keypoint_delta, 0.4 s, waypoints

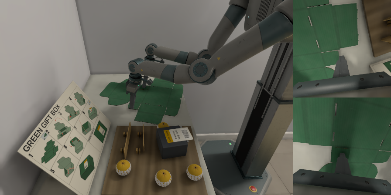R -28 667 1128, -21 97 -11, -26 -17 -95, 0. L -96 654 874, -16 99 0, -26 -4 -96, 0. Base. Camera 689, -1 56 83, 100 1 0

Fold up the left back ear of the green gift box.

R499508499501500501501500501 L502515508500500506500499506 B500500501
